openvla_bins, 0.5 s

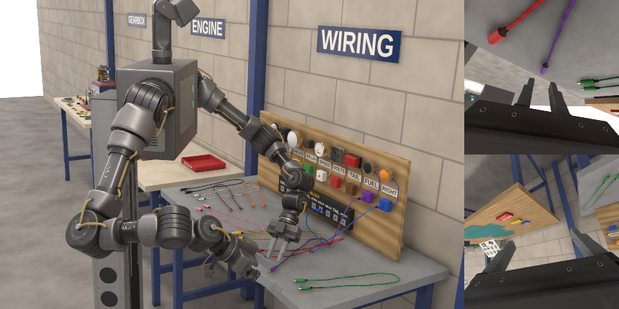R 99 298 1281, 80 53 27, -14 -27 95, 110. L 144 350 1772, -38 87 -31, 83 17 -53, 30. Base. Camera 865, 3 -96 -27

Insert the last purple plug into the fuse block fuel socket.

128 128 128 128 128 128 255 127 150 135 129 130 127 69 128 128 128
